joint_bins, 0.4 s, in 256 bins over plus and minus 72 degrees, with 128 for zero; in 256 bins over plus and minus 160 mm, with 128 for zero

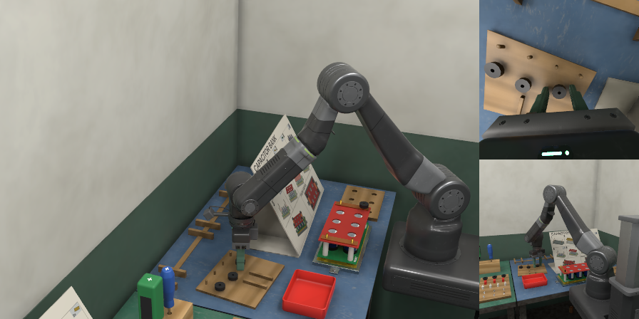R joints -31 51 83 0 46 11, 547 220 803, 0 0 -100, 34 -94 0, 40. Torso joints 424. Base. Camera 108 1512 1766, 29 -85 -43, -94 -33 2

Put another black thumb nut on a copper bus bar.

128 128 128 128 128 128 1 128 128 128 128
